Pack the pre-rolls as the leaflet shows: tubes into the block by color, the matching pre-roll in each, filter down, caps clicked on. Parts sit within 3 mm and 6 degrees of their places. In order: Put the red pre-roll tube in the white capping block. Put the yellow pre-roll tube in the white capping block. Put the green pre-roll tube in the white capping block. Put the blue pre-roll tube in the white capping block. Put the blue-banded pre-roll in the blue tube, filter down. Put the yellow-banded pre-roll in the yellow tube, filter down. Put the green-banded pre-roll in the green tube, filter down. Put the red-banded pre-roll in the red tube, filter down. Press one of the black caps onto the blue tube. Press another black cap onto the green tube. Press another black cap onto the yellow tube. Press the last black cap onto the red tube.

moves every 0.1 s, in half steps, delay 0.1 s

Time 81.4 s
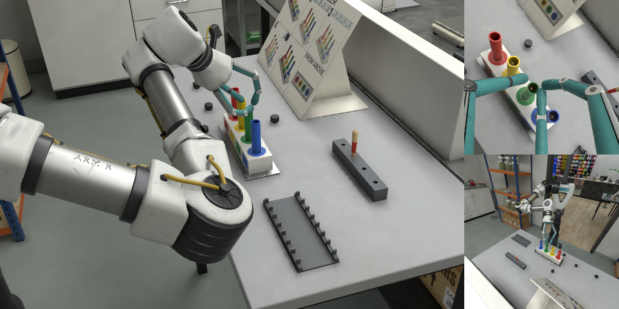C533 R504630500544576548570505428016t500471700i506503699m494503700e487607381

R614498445498512494500e508476434
R627508439500512493500e504482431
R631520439500512493500e501486433
R634526439500510493500e498488440
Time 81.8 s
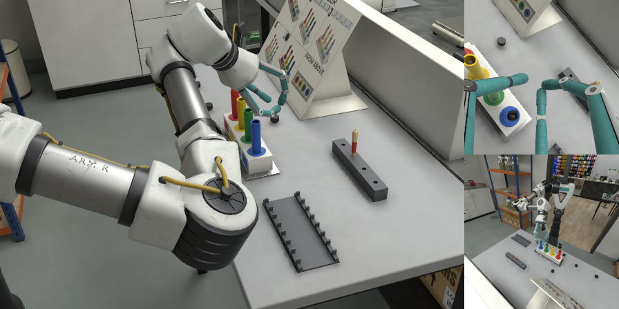C533 R520629492549575545566503425016t500471700i506503699m494503700e488603373

R634530442500510493500e496490448
R631532446500510493500e496492460
R614532456500510493500
R596528468
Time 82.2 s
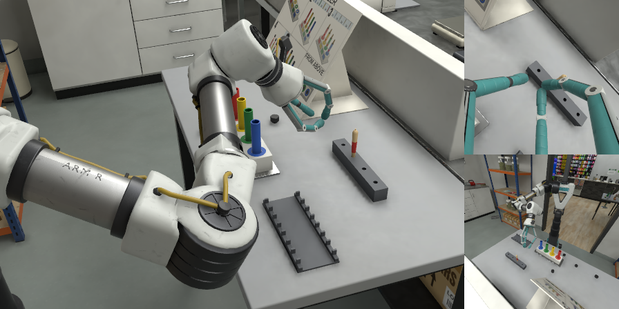C533 R542634483553573542561501421016t500471700i506503699m494503700e488601365

R561518481
hold
hold
R500498500
